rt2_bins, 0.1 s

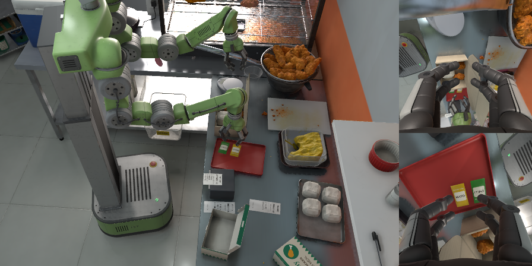R 540 -203 84, 1 -5 -100, -78 62 -4, 44, tips 18 -30 147, 18 30 147, -18 30 147, -18 -30 146. L 620 112 239, 19 -20 -96, 94 -25 24, 23, tips 18 19 146, 18 -19 147, -18 -19 146, -18 19 147. Base. Camera 225 -1218 1391, 10 63 -77, 99 -16 -1

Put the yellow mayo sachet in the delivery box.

0 132 125 124 130 129 138 166 128 128 128 128 128 128 128 128 128 128 128 128 128 128 128 128 128 128 209 128 128 128 128 128 128 128 128 128 128 128 128 128 128 128
